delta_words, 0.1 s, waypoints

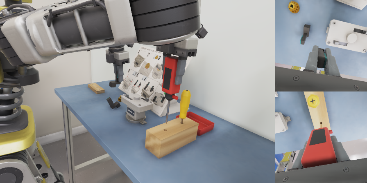R 111 155 549, 0 100 1, 61 1 -79, 42. L -66 237 795, 11 99 8, 60 0 -80, 14. Base. Camera 1256, 2 35 94, 100 -6 0

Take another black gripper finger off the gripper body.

R up 2 tipaway 0 close 10 L left 50 down 10 away 10 tipnear 2 tipleft 3 close 14 B500500500
